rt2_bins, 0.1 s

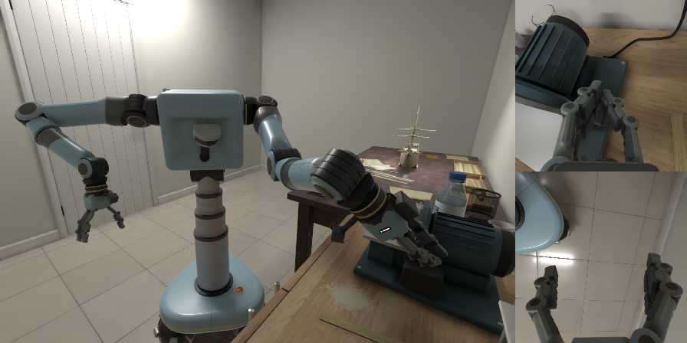R 261 -334 717, 19 6 -98, 81 -57 12, 104. L 712 445 894, 17 75 -64, 85 -44 -29, 0. Camera 1024 100 1153, -95 11 -28, 12 99 1

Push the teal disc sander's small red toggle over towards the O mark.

0 128 128 128 128 128 128 0 133 113 136 128 128 128 157
